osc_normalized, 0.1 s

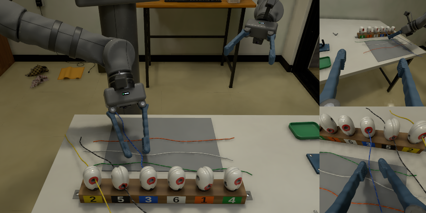R 639 -71 44, 69 3 -72, 5 -100 0, 28. L 444 334 161, 68 -68 -27, -71 -71 0, 124. Camera 1130 -154 520, -79 23 -57, 28 96 0

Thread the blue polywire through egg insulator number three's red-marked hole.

[-0.069, 0.004, -0.022, 0.001, -0.008, -0.027, 0.55, 0.000, 0.000, 0.000, 0.000, 0.000, 0.000, -1.00]
